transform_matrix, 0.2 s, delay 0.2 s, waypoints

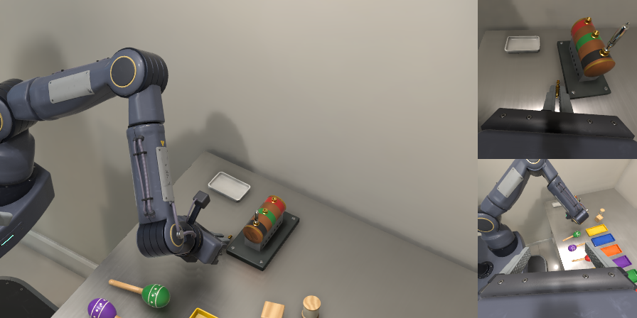R 363 -58 353, 12 72 -68, 99 -10 7, 110. L 536 336 16, 5 73 -68, 100 -7 0, 7. Camera 1206 -476 1320, -43 56 -71, 78 63 2
right matrix: 0.016 0.993 0.117 0.363 0.683 -0.096 0.724 -0.058 0.730 0.069 -0.679 0.353; gripper: 0.110
left matrix: 0.045 0.998 0.050 0.536 0.681 -0.067 0.729 0.336 0.731 0.002 -0.682 0.016; gripper: 0.007

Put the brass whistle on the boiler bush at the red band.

right matrix: 0.015 0.993 0.118 0.363 0.683 -0.096 0.724 -0.058 0.731 0.070 -0.679 0.352
left matrix: -0.087 0.995 0.056 0.538 0.689 0.019 0.725 0.336 0.720 0.102 -0.687 0.036; gripper: 0.005
